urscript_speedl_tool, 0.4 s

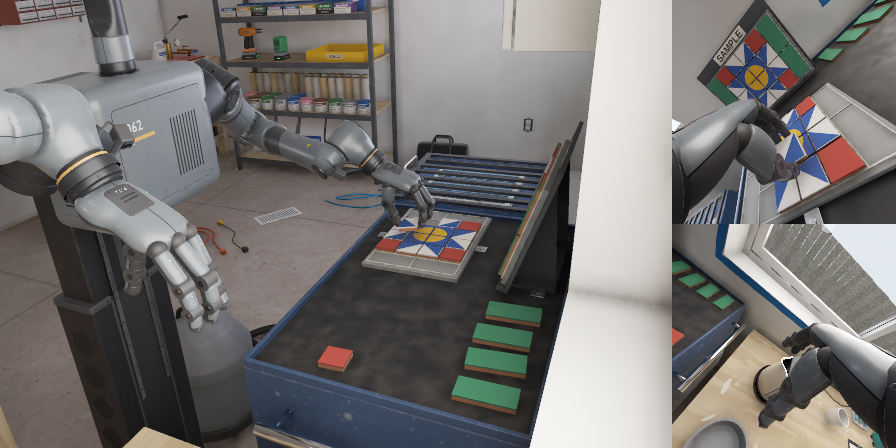R -204 325 545, 0 100 0, 90 0 -45, 96, tips 17 -13 122, 29 106 123, 6 107 125, -18 107 121. L 126 537 1155, 21 98 -1, -89 20 42, 40, tips 17 -16 124, 26 -72 125, 6 -72 125, -14 -42 57. Base. Camera 597, -3 42 91, 100 7 0

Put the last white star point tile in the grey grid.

speedl(in_tool([0.000, 0.000, 0.000, 0.00, 0.00, 0.00]), a=5) # right
rq_move(0) # right
set_thumb([0.000, 0.000, 0.000]) # right
set_index([0.000, 0.000, 0.000]) # right
set_middle([0.000, 0.000, 0.000]) # right
set_ring([0.000, 0.000, 0.000]) # right
speedl(in_tool([-0.176, -0.026, 0.032, 0.09, -0.02, 0.07]), a=5) # left
rq_move(189) # left
set_thumb([0.000, 0.000, 0.000]) # left
set_index([0.000, 0.000, 0.000]) # left
set_middle([0.000, 0.000, 0.000]) # left
set_ring([0.000, 0.000, 0.000]) # left
set_base([0.000, 0.000, 0.000])
